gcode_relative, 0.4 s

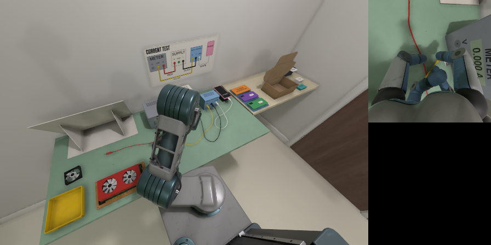R 485 20 34, 48 29 -83, 54 -84 1, 25, tips 0 -23 157, 33 0 158, 0 22 158, 24 0 99. Base. Head -28 51. Camera 7 128 737, 55 -29 -78, -46 -89 0

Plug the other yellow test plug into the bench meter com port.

G91 G1 X33.0 Y-1.7 Z-0.2 A3.5 B-4.8 C-7.1 S25.4
